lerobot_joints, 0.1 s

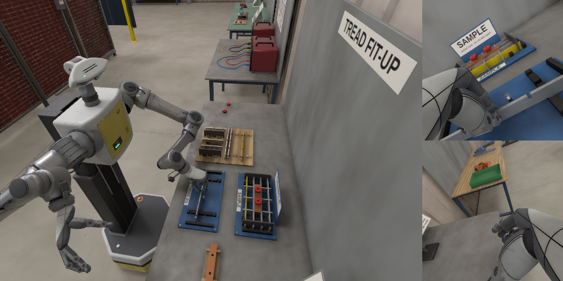R joints -46 74 79 140 -113 99 -39, 340 -532 314, 78 3 -62, -19 -94 -29, 104, tips 9 -10 133, 25 112 135, 7 113 135, -11 113 131. L joints 62 17 -82 112 19 -101 108, 546 -107 39, 11 -6 -99, -99 -8 -11, 0, tips 17 -43 134, 18 -56 136, 7 -48 68, -11 -47 60. Torso joints 746. Base. Camera 730 -753 959, -14 74 -66, 99 17 -3
{"right_j1.pos": -45.9, "right_j2.pos": 74.4, "right_j3.pos": 78.6, "right_j4.pos": 139.7, "right_j5.pos": -113.2, "right_j6.pos": 98.9, "right_j7.pos": -39.2, "right_grip.pos": 100, "right_thumb_x.pos": 8.8, "right_thumb_y.pos": -10.0, "right_thumb_z.pos": 133.1, "right_index_x.pos": 24.9, "right_index_y.pos": 112.2, "right_index_z.pos": 134.9, "right_middle_x.pos": 6.5, "right_middle_y.pos": 112.7, "right_middle_z.pos": 135.3, "right_ring_x.pos": -11.4, "right_ring_y.pos": 113.1, "right_ring_z.pos": 131.3, "left_j1.pos": 62.5, "left_j2.pos": 16.7, "left_j3.pos": -81.9, "left_j4.pos": 111.8, "left_j5.pos": 19.2, "left_j6.pos": -101.1, "left_j7.pos": 107.6, "left_grip.pos": 0, "left_thumb_x.pos": 17.3, "left_thumb_y.pos": -42.7, "left_thumb_z.pos": 133.7, "left_index_x.pos": 18.1, "left_index_y.pos": -55.9, "left_index_z.pos": 135.5, "left_middle_x.pos": 6.7, "left_middle_y.pos": -48.5, "left_middle_z.pos": 68.1, "left_ring_x.pos": -10.7, "left_ring_y.pos": -46.9, "left_ring_z.pos": 60.1, "t1.pos": 746.3, "forward.pos": 0.0, "left.pos": 0.0, "turn_left.pos": 0.0}

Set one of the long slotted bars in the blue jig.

{"right_j1.pos": -45.9, "right_j2.pos": 74.4, "right_j3.pos": 78.6, "right_j4.pos": 139.7, "right_j5.pos": -113.2, "right_j6.pos": 98.9, "right_j7.pos": -39.2, "right_grip.pos": 100, "right_thumb_x.pos": 8.8, "right_thumb_y.pos": -9.9, "right_thumb_z.pos": 133.1, "right_index_x.pos": 24.9, "right_index_y.pos": 112.2, "right_index_z.pos": 134.9, "right_middle_x.pos": 6.5, "right_middle_y.pos": 112.7, "right_middle_z.pos": 135.4, "right_ring_x.pos": -11.4, "right_ring_y.pos": 113.0, "right_ring_z.pos": 131.4, "left_j1.pos": 62.1, "left_j2.pos": 16.6, "left_j3.pos": -82.2, "left_j4.pos": 111.5, "left_j5.pos": 18.7, "left_j6.pos": -100.7, "left_j7.pos": 107.6, "left_grip.pos": 0, "left_thumb_x.pos": 22.3, "left_thumb_y.pos": -73.7, "left_thumb_z.pos": 117.7, "left_index_x.pos": 23.9, "left_index_y.pos": -24.3, "left_index_z.pos": 118.4, "left_middle_x.pos": 6.7, "left_middle_y.pos": -48.0, "left_middle_z.pos": 68.5, "left_ring_x.pos": -10.7, "left_ring_y.pos": -46.3, "left_ring_z.pos": 60.2, "t1.pos": 746.5, "forward.pos": 0.0, "left.pos": 0.0, "turn_left.pos": 0.0}
